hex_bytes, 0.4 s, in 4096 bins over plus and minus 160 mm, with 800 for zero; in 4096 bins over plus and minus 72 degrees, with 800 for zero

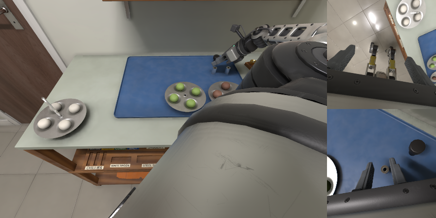R 262 403 611, -49 77 42, 66 0 76, 35. L -395 47 106, 0 100 0, 63 0 78, 110. Base. Head -51 52. Camera 480, 0 79 62, 100 0 0

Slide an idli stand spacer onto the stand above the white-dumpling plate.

7C98218377FD804807AF4800800800800800800000800800800800800
